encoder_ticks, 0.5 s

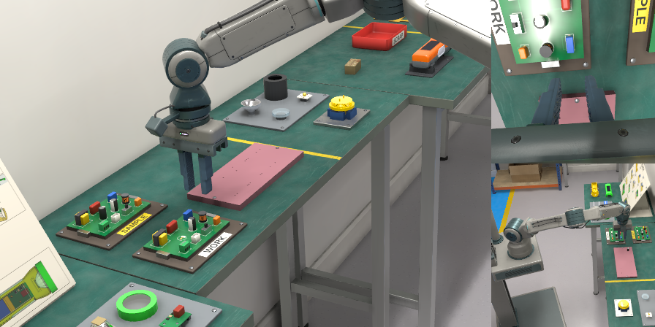R joints -148 -67 -123 71 -56 69 131, 697 -49 63, 1 -1 -100, 96 -26 1, 25. Torso joints 511. Camera 228 1155 700, 27 -86 -42, -96 -27 -7
367,1282,648,2858,1408,2836,3541,25,511

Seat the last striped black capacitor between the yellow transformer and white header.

413,1251,644,2781,1406,2858,3434,25,511
